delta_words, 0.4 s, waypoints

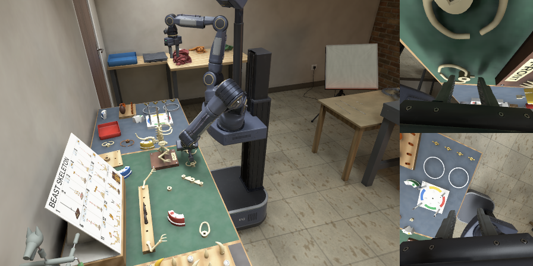R -191 455 1796, 0 100 0, 76 0 65, 40. L -112 823 1219, -11 73 67, -99 -1 -16, 42. Base. Camera 849, -2 51 86, 100 5 0

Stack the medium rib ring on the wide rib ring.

R right 0 L left 1 down 9 away 8 tipaway 0 close 40 B500500500
